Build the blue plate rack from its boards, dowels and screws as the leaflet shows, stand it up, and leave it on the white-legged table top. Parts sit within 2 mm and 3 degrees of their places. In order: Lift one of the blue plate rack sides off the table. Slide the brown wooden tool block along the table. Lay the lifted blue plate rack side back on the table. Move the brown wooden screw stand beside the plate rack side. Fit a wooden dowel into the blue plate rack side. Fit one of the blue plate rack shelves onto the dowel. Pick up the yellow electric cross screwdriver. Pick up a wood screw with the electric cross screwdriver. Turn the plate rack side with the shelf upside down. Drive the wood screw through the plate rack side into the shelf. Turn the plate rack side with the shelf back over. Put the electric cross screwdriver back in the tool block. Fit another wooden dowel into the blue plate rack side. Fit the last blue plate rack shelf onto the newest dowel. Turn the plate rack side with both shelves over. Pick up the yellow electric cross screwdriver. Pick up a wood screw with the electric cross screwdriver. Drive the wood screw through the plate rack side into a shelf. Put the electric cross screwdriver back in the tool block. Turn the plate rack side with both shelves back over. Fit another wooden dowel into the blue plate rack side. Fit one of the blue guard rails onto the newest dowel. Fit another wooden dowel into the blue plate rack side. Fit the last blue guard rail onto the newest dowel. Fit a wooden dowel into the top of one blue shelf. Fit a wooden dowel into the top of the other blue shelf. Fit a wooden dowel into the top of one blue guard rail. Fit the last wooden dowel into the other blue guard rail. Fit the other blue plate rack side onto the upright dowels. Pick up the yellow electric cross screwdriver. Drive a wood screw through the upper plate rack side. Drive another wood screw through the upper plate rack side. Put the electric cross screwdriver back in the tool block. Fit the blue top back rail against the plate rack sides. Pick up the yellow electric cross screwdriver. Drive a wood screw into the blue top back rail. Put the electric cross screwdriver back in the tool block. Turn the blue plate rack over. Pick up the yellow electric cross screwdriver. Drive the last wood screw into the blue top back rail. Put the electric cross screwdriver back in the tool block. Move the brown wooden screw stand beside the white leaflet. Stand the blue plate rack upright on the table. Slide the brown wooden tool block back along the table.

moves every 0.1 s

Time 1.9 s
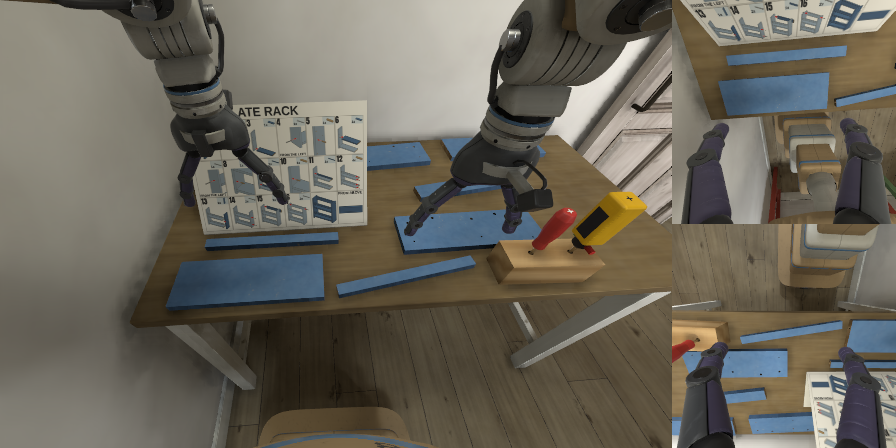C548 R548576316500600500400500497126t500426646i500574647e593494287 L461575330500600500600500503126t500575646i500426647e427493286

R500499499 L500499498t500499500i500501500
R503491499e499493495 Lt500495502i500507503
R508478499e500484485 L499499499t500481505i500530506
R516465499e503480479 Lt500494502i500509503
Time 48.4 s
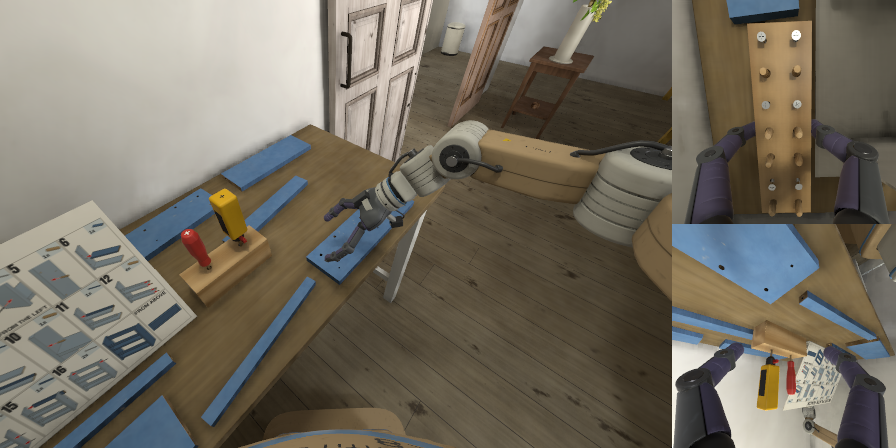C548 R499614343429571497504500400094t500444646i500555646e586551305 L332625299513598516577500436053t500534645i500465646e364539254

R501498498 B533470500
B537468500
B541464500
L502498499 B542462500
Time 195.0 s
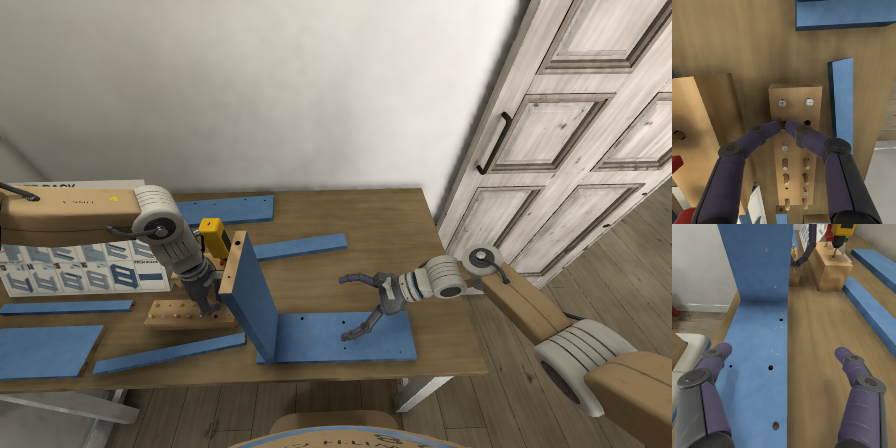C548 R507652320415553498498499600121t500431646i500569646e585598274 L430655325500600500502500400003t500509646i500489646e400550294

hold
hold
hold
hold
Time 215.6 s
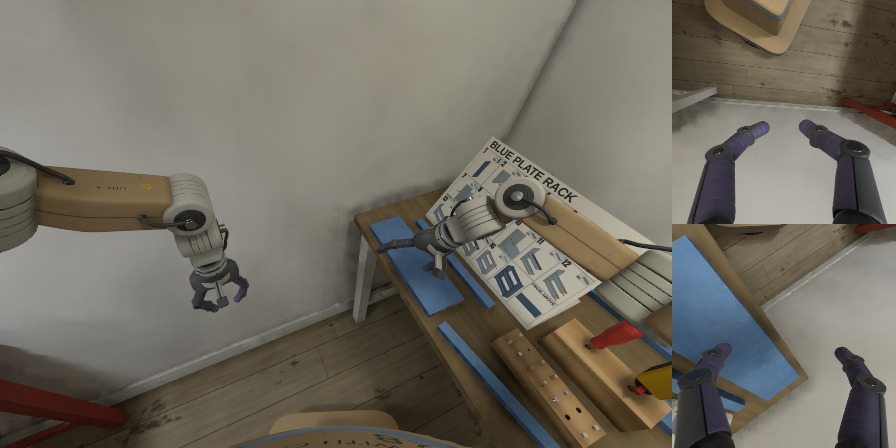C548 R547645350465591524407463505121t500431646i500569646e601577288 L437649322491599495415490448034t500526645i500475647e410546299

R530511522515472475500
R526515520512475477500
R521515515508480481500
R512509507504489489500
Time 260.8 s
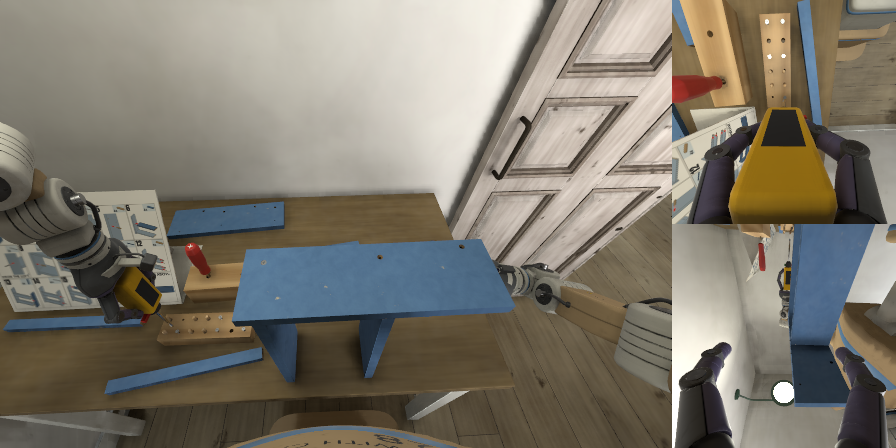C548 R557618322404472493507500400123t500430646i500569646e605588276 L411618308500600500504500400035t500526645i500474646e376527275

hold
L500500498
L499504497501500499500
L498506497501500498500
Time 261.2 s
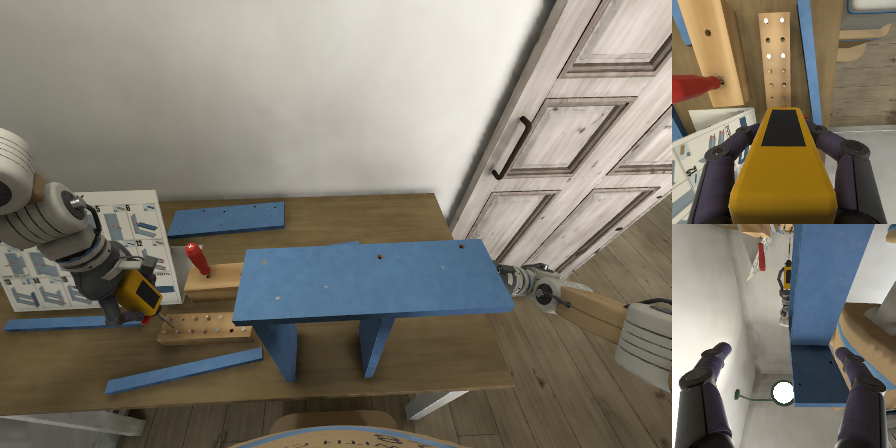C548 R557618322404472493507500400123t500430646i500569646e605588276 L411620308500600500504500400035t500526645i500474646e375527275

L498507497
L498505497501500499500
hold
R500498498 L500498499
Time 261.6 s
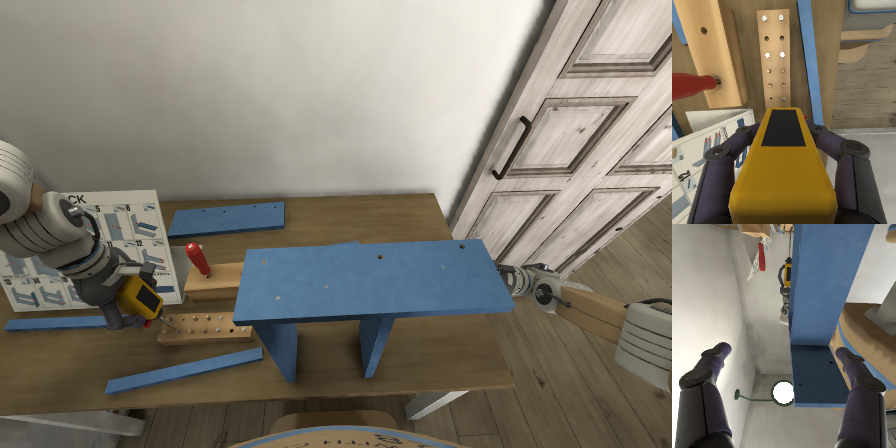C548 R557618322404472493507500400123t500430646i500569646e605588276 L410623307502600501504501400035t500526645i500474646e374529274

hold
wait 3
L501498499
L502498499
hold
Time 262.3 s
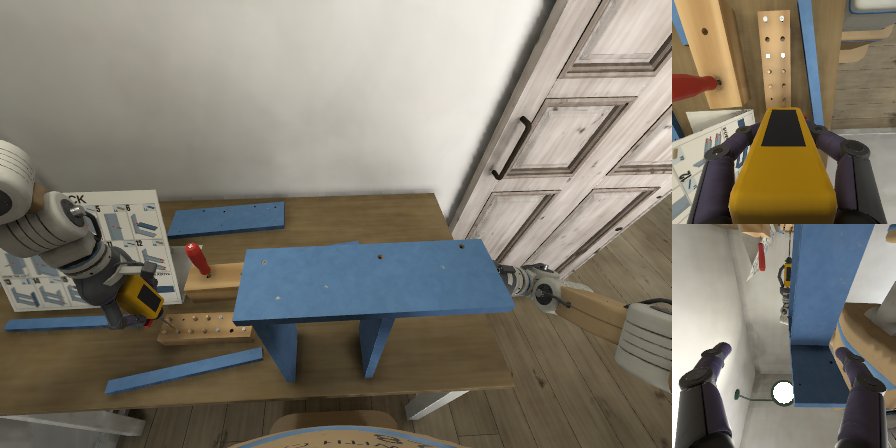C548 R557618322404472493507500400123t500430646i500569646e605588276 L411623308502600501504501400035t500526645i500474646e374529274

hold
hold
L500500499
L500501499
L500502499
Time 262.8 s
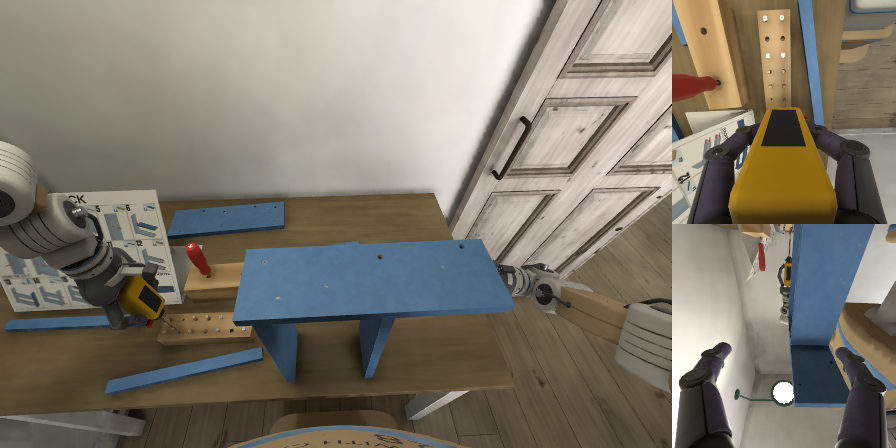C548 R557618322404472493507500400123t500430646i500569646e605588276 L411624308502600501504501400035t500526645i500474646e374530274

L500502498499500499500
L500502498
L500503498
L500502499
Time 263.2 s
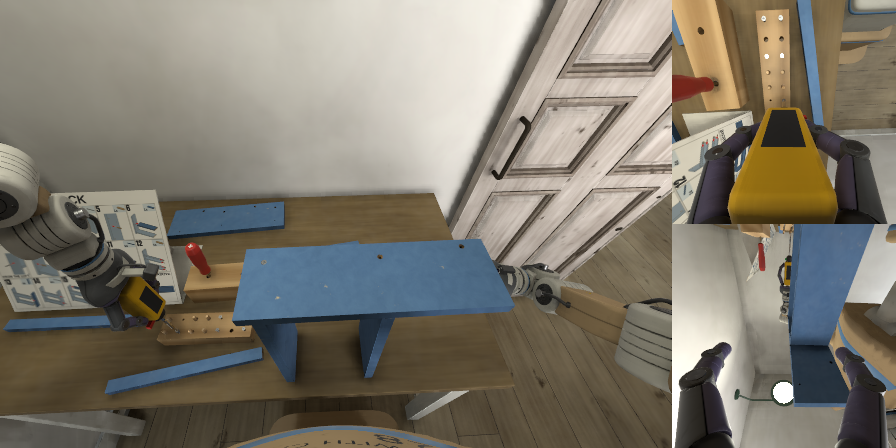C548 R557618322404472493507500400123t500430646i500569646e605588276 L411625308503600500504500400035t500526645i500474646e374531274

hold
hold
hold
L500497498
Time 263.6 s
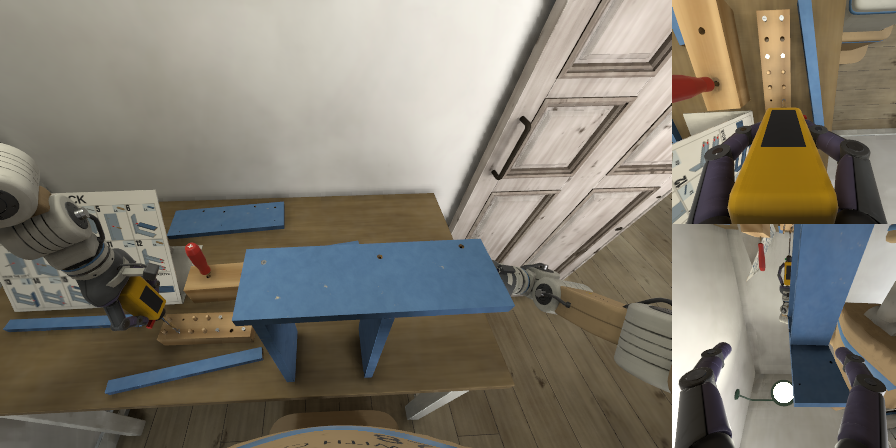C548 R557618322404472493507500400123t500430646i500569646e605588276 L411624308503600500504500400035t500526645i500474646e374531274

L500494498
L500491499
L500488499
L500484499e502490500
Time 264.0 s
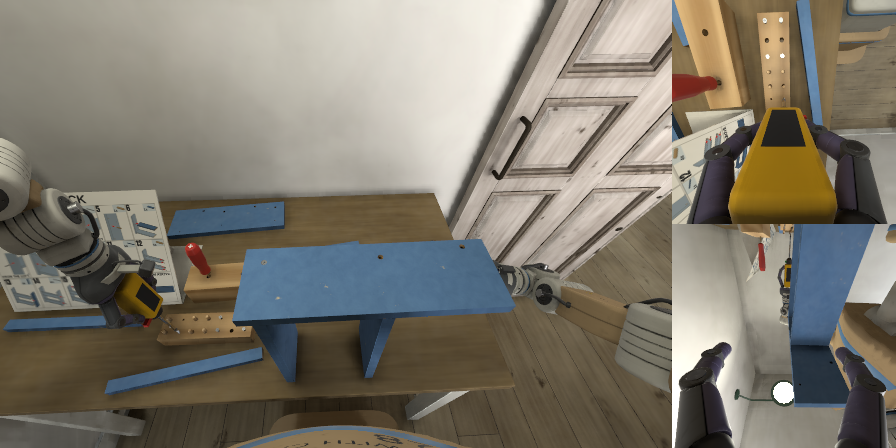C548 R557618322404472493507500400123t500430646i500569646e605588276 L411621307503600500504500400035t500526645i500474646e374529273

L500483499
L501488499
hold
hold
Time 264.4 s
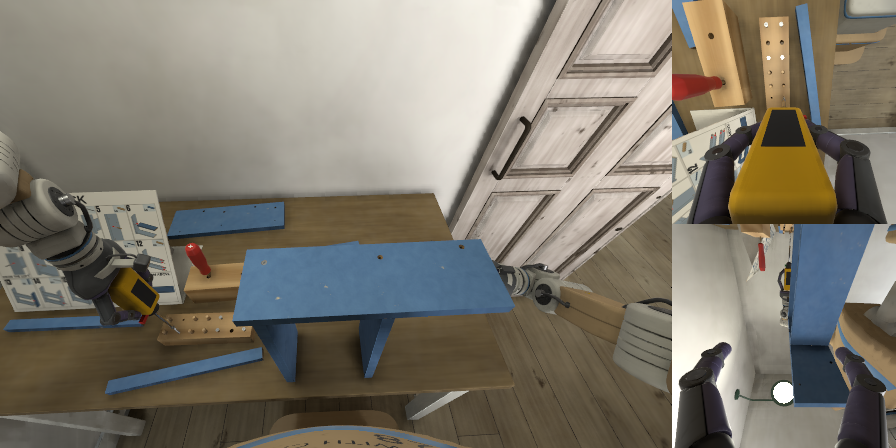C548 R557618322404472493507500400123t500430646i500569646e605588276 L411618308503600500504500400035t500526645i500474646e374527273

hold
hold
hold
hold
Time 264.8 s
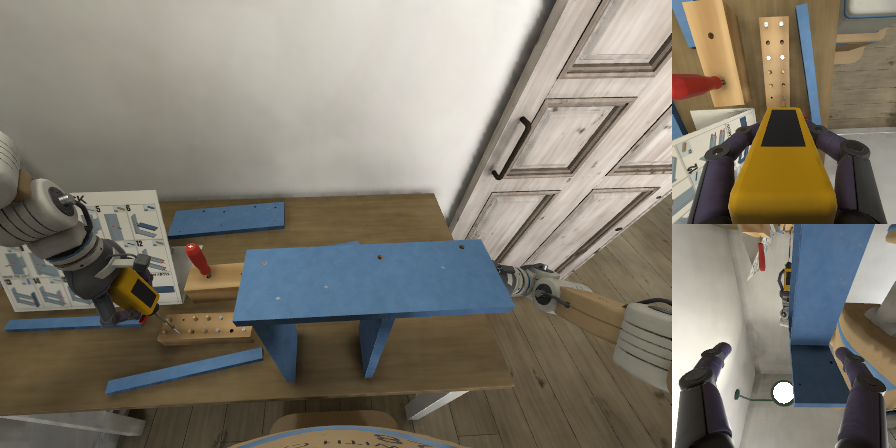C548 R557618322404472493507500400123t500430646i500569646e605588276 L411618308503600500504500400035t500526645i500474646e374527273

hold
hold
R506489493t500499500i500502500 L500487499
R512478487 L501475499500501500500
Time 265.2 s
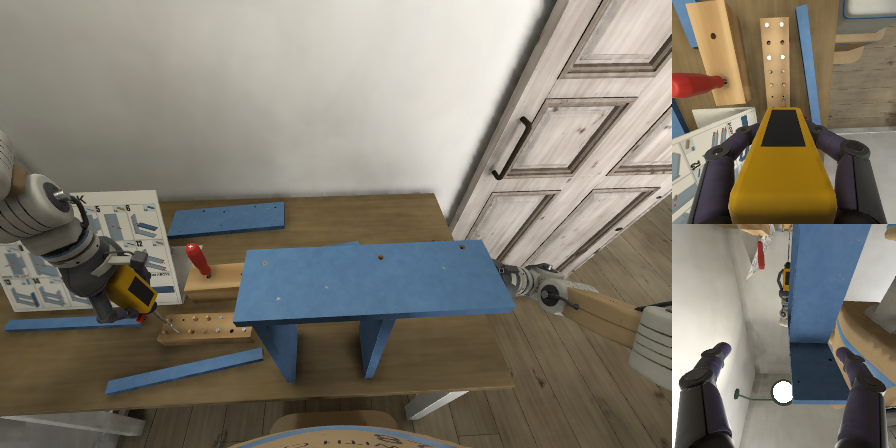C548 R558616320404472493507500400125t500429646i500571646e609587274 L411615308503600500504500400035t500526645i500474646e374526272

R518470482 L508468500500507501500
R522465479 L514464501500515501500e511475505
R523464479 L518457503500520500500e517464504
R522465480 L520449504500523500500e520458501
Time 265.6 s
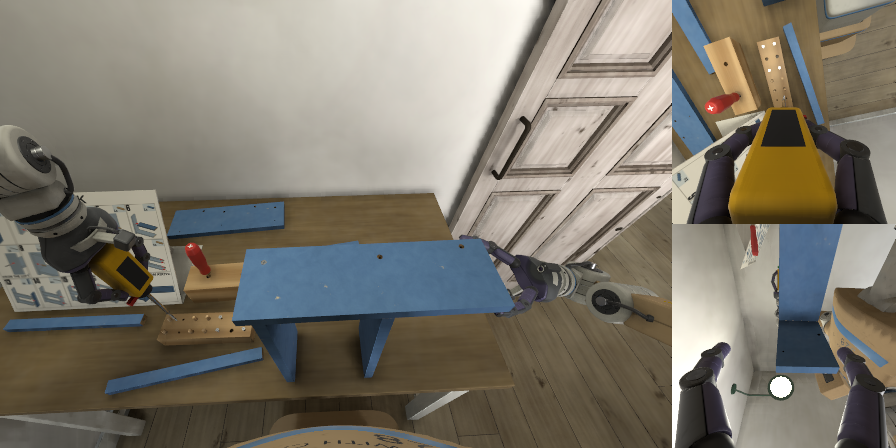C548 R567601312404473494507500400126t500429646i500572646e626577263 L417598309502600500481501402035t500526645i500474646e377515273

R519468481 L520444504500524500500e524455498
R515475485 L519445503500522500500e525457495
R508485491 L518445503500522500500e526462495
L518445504500523500500e530462492
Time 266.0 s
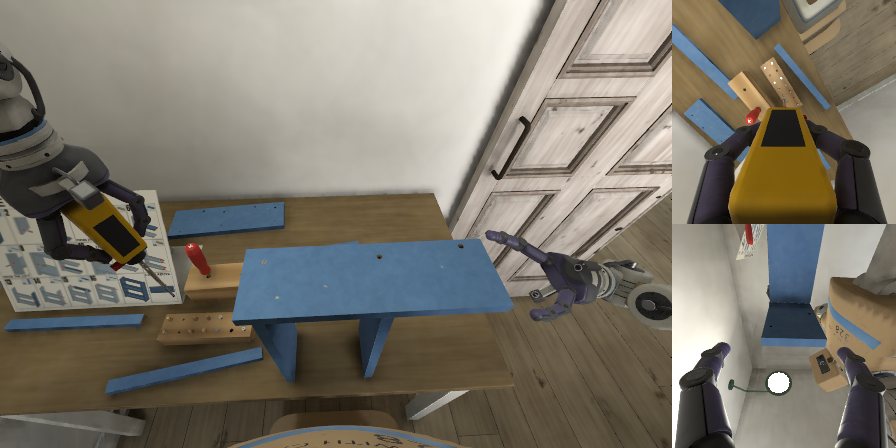C548 R572593308404473494507500400126t500429646i500572646e634570256 L425575311502600500448501414035t500526645i500474646e387497270

L519446504500523500500e534464492
L521447504500525500500e536468493
L526450505500531500500e542472496
L529459506500535500500e545477499
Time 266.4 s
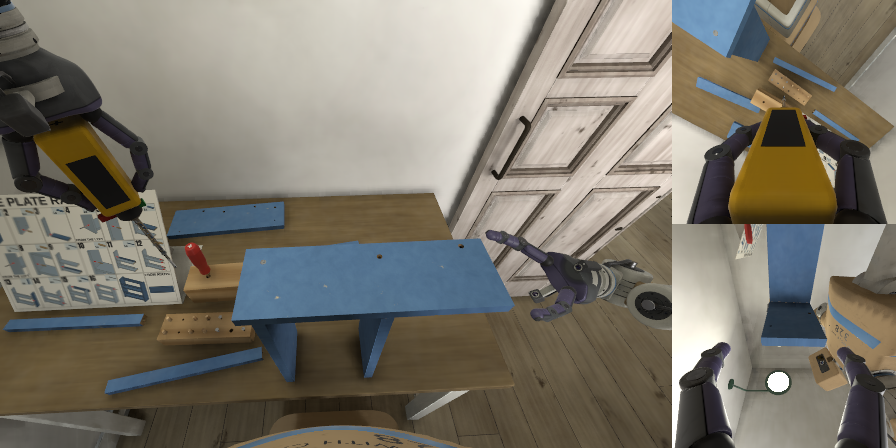C548 R572593308404472493507500400126t500429646i500572646e634570256 L435553313501600499418501443035t500526645i500474646e402483266

L529480506500535500500e536487505
L524501504500530500500e521497510
L513507502500518499500e510502508
hold
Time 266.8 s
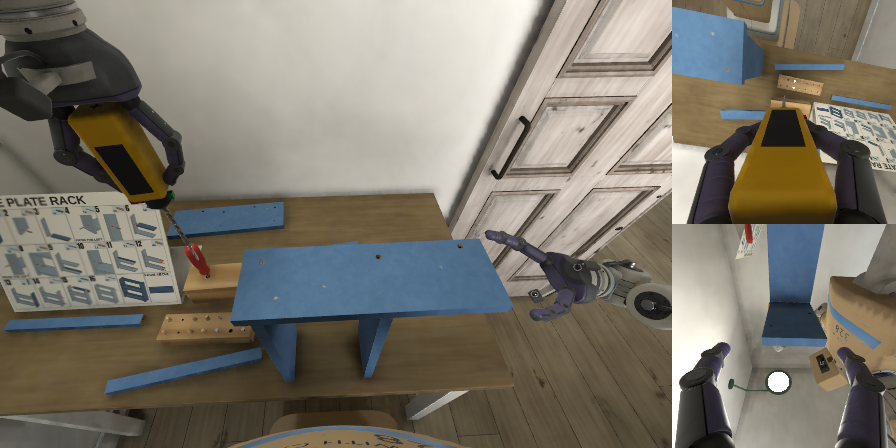C548 R571593308404472493507500400126t500429646i500572646e633570256 L443552315501600498403500475035t500526645i500474646e411480268

R499498498
hold
hold
hold
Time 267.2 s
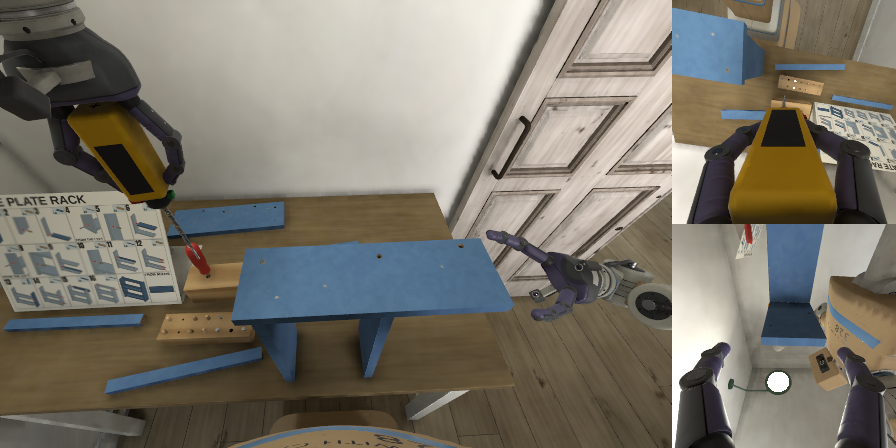C548 R572593308404472493507500400126t500429646i500572646e633570256 L444552315501600498403501475035t500526645i500474646e411480268

L498499499
R500499499
hold
hold
hold
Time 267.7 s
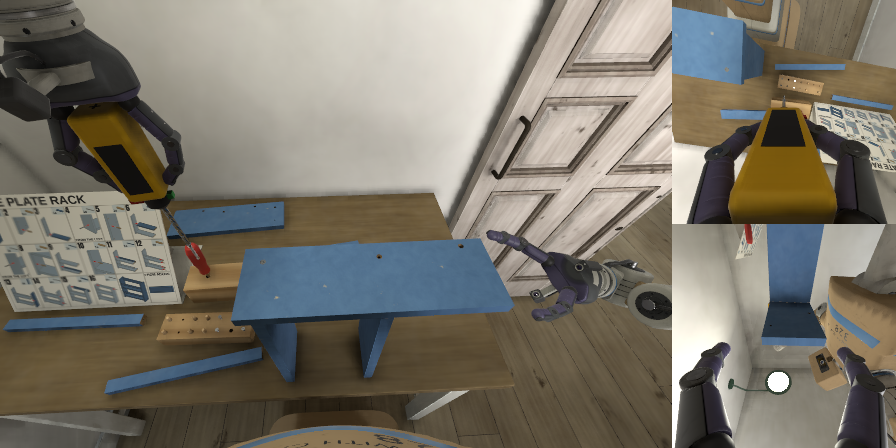C548 R572593308404472493507500400126t500429646i500572646e633570256 L443552315501600498403501475035t500526645i500474646e411480268

R499496499 L498496498e501500505
R498490499e498493502 L498491498e498499510
R498483499e498485502 L499483499e497495513
R499476499e499480501 L499476499e500488511
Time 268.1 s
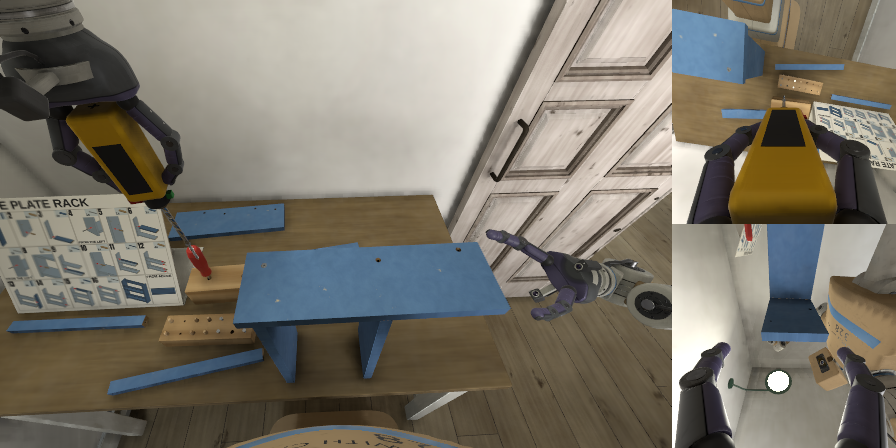C548 R572593308404472493507500400126t500429646i500572646e633570256 L443552315501600498403501474035t500526645i500474646e409482271

R500471499e501478499 L499471498e505481505
R499474498e500479500 L499474497t500463481i500552466e505479502
R499478497e499481501 L499478498e504480502
R499479498e498482502 L499479499e504480502
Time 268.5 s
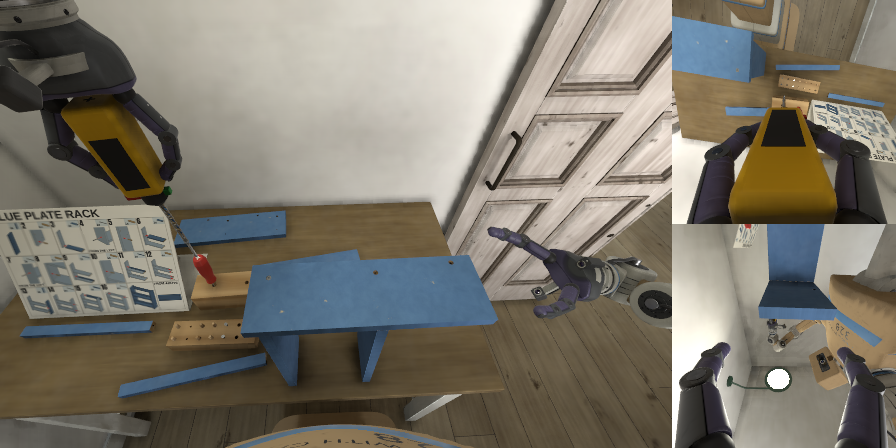C548 R572591308404472493507500400126t500429646i500572646e634570255 L443551315501600498403501475035t500526645i500475646e410483272

R499479499e498482502 L499479499e503480502
R498479499e498482502 L498479498e503480502
R498482499e497483503 L498482498e501482503
R499490498e496489504 L499490498500500500500e499488504
